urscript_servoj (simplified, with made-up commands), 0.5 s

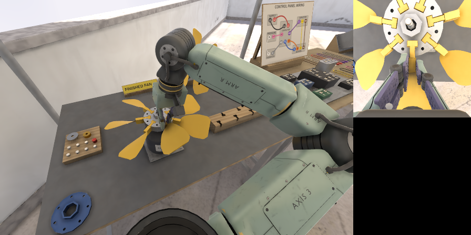R joints 69 102 -59 125 -64 97 -135, 588 8 215, 12 15 -98, 30 -95 -10, 13. Torso joints 605. Base. Camera 238 -6 559, 73 -5 -69, -7 -100 0
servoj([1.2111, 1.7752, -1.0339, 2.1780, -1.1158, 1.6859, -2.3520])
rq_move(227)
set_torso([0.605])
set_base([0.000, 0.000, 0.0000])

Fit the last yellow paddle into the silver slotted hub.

servoj([1.2641, 1.7564, -1.0060, 2.3108, -1.2239, 1.6240, -2.3180])
rq_move(240)
